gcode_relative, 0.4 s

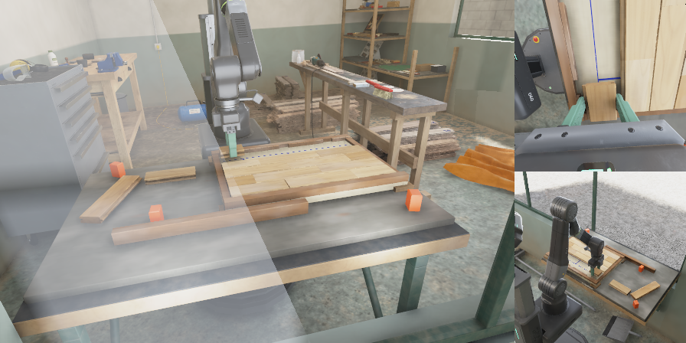R 391 -49 866, 0 0 -100, 100 0 0, 55. Base. Camera 1297 -157 1226, -88 18 -43, 22 97 -5

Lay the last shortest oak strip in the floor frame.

G91 G1 X0.4 Y-1.8 Z-18.8 A-0.1 B0.3 C0.0 S45.4
